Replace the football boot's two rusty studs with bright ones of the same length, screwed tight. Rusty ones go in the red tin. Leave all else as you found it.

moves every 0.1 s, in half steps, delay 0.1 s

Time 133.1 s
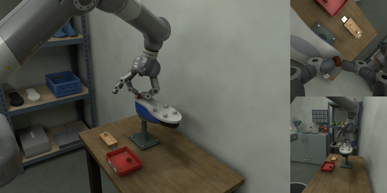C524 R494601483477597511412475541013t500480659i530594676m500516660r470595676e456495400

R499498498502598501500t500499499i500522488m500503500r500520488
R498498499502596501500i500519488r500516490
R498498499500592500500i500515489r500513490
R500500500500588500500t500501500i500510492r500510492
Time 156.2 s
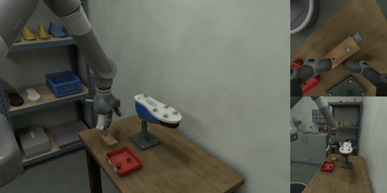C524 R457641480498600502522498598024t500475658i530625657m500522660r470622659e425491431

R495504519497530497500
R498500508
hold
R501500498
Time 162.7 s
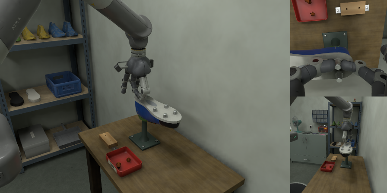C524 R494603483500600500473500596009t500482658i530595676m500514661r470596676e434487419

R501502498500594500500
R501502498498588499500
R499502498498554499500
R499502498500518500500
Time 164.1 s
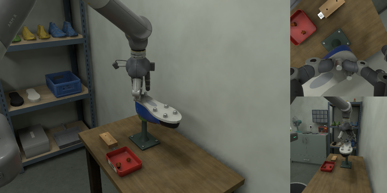C524 R494602482499600508493492599019t500477658i530603672m500520661r470603672e434485416

R502496501513412504500i500516489r500516489e531504471
R501496498513414506500t500501500i500513490r500513490
R503496497512416508500i500509493r500510492
R502496501509416511500i500506495
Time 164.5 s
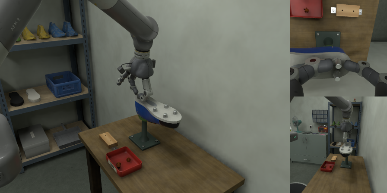C524 R493601482488598513434482573019t500478658i530621660m500520660r470622660e442487410

R502498501507414512500
R502498501507424510500r500501499
R502498501505458505500i500501499
hold
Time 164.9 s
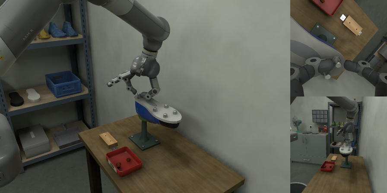C524 R494601482476597509409474532019t500478658i530624657m500520660r470624657e449493409

hold
hold
Rt500505500m500495500
hold
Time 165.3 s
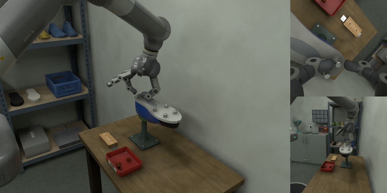C524 R494601482476597508408474530018t500478658i530624657m500520660r470625657e450494409

Rm500495500
Rt500499500m500495500
Rm500495500
Rt500503498i500499501m500495497r500499501
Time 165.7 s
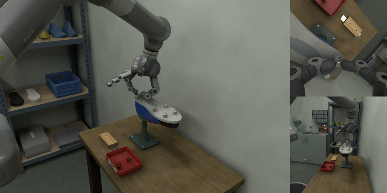C524 R494601482476597508408474531010t500481658i530624657m500514661r470625657e450494409

Rt500510494i500495504m500485490r500495504
R501502498499508502500t500517490i500493506m500477483r500493506
R500502500499544502500t500518489i500492506m500475483r500492506
R498502499500582500500t500519489i500492506m500474483r500492506
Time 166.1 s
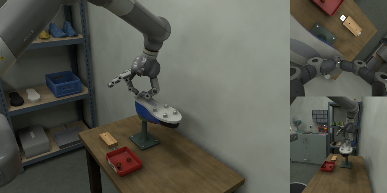C524 R494601482476596511414474543008t500482658i530618662m500513659r470618662e449492409

R498500499500598500500i500492506r500492506
R498502499500600500500i500492505r500492505
R498502499500598500500t500519488i500492505m500473482r500492505
R498502499500592500500i500492505r500492505
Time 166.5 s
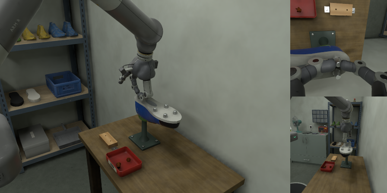C524 R494601483491597524466474590007t500482658i530608669m500513660r470608669e439484407

R498502499499586502500i500492505r500492505
R498502499499582502500i500492504r500492505
R498502499500580500500i500492504r500494503
R498502499500578500500e448490529
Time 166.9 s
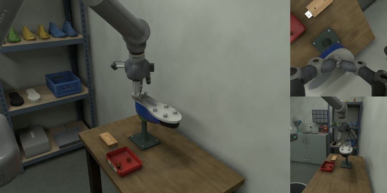C524 R494601483507597525527474593007t500483658i530598674m500513660r470599675e428479410

R498502499500578500500
R498504499500578500500i500498501r500498501
R498504499500578500500
R498504499500580500500
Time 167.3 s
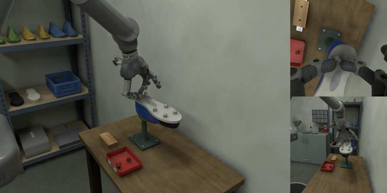C524 R494601483518597518570474567007t500483658i530595676m500513660r470597676e420479415

R498504499500582500500
R498504499498584499500
R498504499498590499500
R499504498499596498500
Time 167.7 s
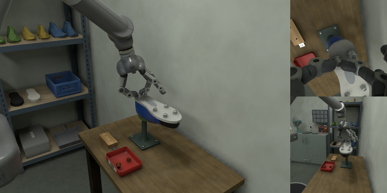C524 R494601483525597501597475504007t500483658i530595676m500513660r470596676e410484429

R501504498499604498500
R501504498500612500500
R501504498500616500500
R501504498498618499500
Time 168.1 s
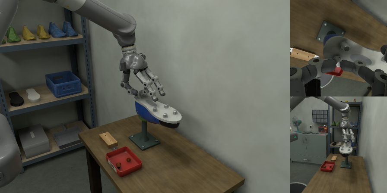C524 R494601483517597482568475431007t500483658i530595676m500513660r470596676e406496443

R501504498498616499500
R501504498498616499500e525568544
R499504498498586499500
R499504498498538499500
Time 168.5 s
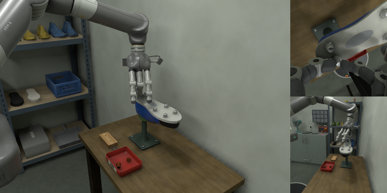C524 R494601482500597475503475403007t500483658i530595676m500513660r470596676e411507451

hold
R499504498498500499500
Rt500518488m500474483r500499500
Rt500509495m500487493
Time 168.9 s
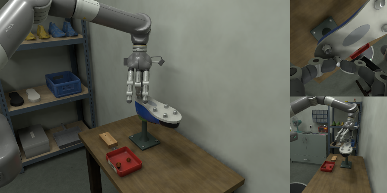C524 R494601482498597475495475403007t500483658i530595676m500513660r470596676e412509453

Rt500499500m500499500r500501500
R497504497500502500500t500498500m500501500r500501500
R498504499t500497500m500503500
R498504499498472499500t500496500m500505500
R498502499498426499500t500495500i500510495m500506501r500509495
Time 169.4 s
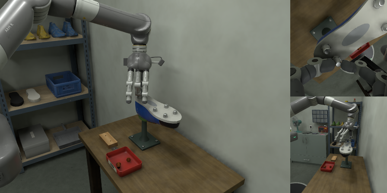C524 R494601482499597475496475403011t500480658i530595676m500515660r470596676e412509453

R496498501500400500500t500498499i500517491r500516491
R498498499500394500500i500517490m500502500r500520487
R498498499500394500500i500516489r500516489
R499498498500394500500i500514490r500513490
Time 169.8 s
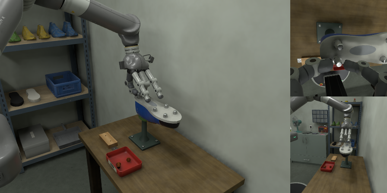C524 R494601482518597482570474433019t500478658i530614666m500519660r470616664e405496444

R499498498502396501500i500510492r500508493
R501500496502396501500r500505496
R501500498502398501500i500503498
R498498499502404501500r500501499
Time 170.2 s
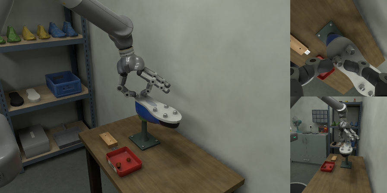C524 R494601482525597501597475504019t500478657i530624657m500519660r470625657e409484430

R501498498502412501500
R501498498502418501500r500501499
R502500499502422501500i500502498r500504496
R502500499502422501500
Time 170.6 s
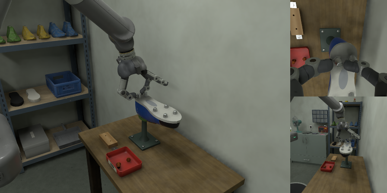C524 R494601483520597516574474562019t500478657i530623659m500519660r470622659e418479418

R502500499500422500500r500503497
R501500498499424502500r500504497
R501500498501422502500
R502500499501420502500r500502498
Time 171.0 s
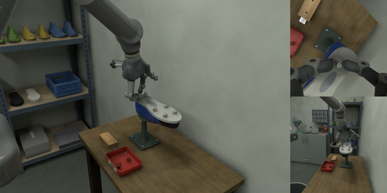C524 R493601483507597525526474593019t500478657i530623659m500519660r470624657e428479410

R502500499501420502500
R502500501501416502500
R502500501500412500500e547526497
R504502499500410500500
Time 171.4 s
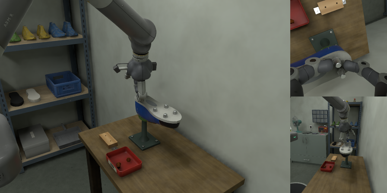C524 R493601483493597525472474593019t500478657i530623659m500519660r470625656e437482407

R501502502499408502500
R502500501499404502500
R502500501502402501500
R500500500502428501500
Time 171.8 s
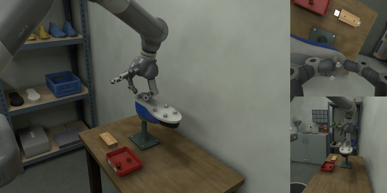C524 R494601482477597512413474543019t500478657i530623659m500519660r470625657e449492408

R499502502500468500500
hold
hold
Rt500501500i500502498m500499500
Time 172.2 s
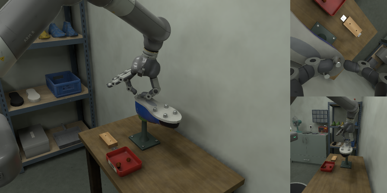C524 R494601483475597509408474530019t500478657i530623659m500519660r470625657e451494409

Rt500505500m500495500
hold
R501500498498500501500t500504500m500495500
Rt500499500m500495500
R500500500500500500500t500501499i500502498m500495498r500499501
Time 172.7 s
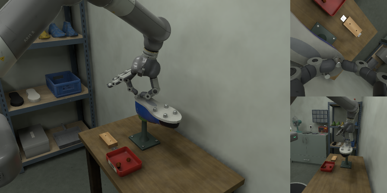C524 R494601482475597508408474531010t500481658i530622659m500515660r470625657e451494410

Rt500508495i500499501m500485491r500494505
Rt500515491i500496504m500477484r500493506
R500500500500508500500t500517489i500493506m500474481r500493506
R500500500500544500500t500519489i500491507m500473482r500492506
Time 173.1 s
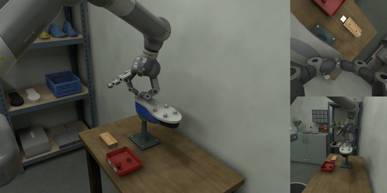C524 R494601482475597508409474531008t500482657i530619662m500513659r470619661e450494409

R498500499500584500500i500492506r500492506
R498500499500598500500i500494504r500492506
R498500499500598500500i500496503r500492505
R498500499500594500500i500496502r500492505
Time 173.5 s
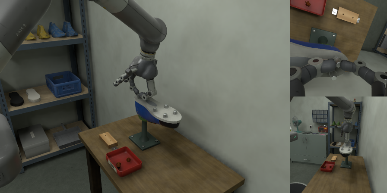C524 R494601483485597520443475578007t500482658i530610669m500513660r470610668e442486406

R498502499500590500500e447470510
R498502499499586502500i500498501r500494503
R498502499501584502500i500495503m500472481
R498502499500580500500i500494503r500496502
